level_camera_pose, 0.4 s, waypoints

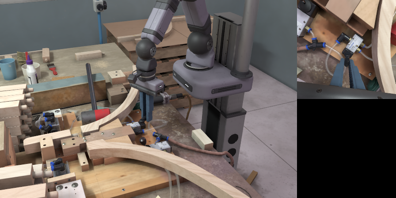R -9 653 1047, 0 100 0, -74 0 68, 15. Camera 1530, 0 48 88, 100 0 0
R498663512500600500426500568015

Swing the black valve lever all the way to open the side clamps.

R499663511500600500441500581007
